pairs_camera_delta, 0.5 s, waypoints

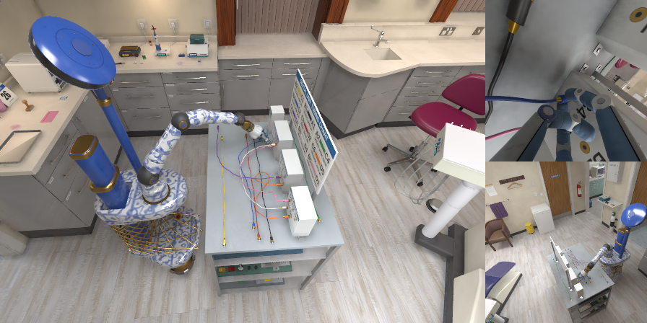R 154 -135 1475, 70 42 58, 71 -52 -48, 17, tips 0 28 103, 11 1 145, -11 0 145. Base. Camera 1968, 2 -66 -75

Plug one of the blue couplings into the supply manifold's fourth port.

position x=+18 y=-1 z=+1 rotation rx=+0.1 ry=+0.0 rz=-0.1 grip=-15 thumb thumb_x=+0 thumb_y=+0 thumb_z=-1 index index_x=-17 index_y=-3 index_z=-9 middle middle_x=+17 middle_y=-2 middle_z=-9 | base forward=+0 left=+0 turn_left=+0.0
